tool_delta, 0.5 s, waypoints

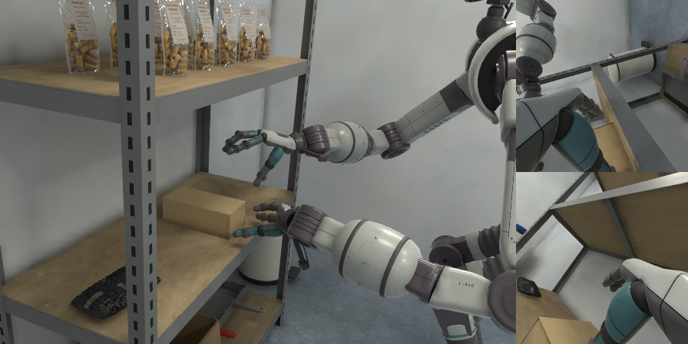R -9 424 1217, -69 65 -31, -60 -76 -26, 119, tips 21 -14 152, 30 130 154, 6 130 154. L 17 560 1123, -86 34 39, -41 1 -91, 119, tips 21 14 152, 30 -130 154, 6 -130 154. Camera 601, 2 34 94, 100 -7 0

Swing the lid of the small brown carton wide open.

R473512518500501499500t500500500i500500500m500500500 L485502544499500499500t500500500i500500500m500500500
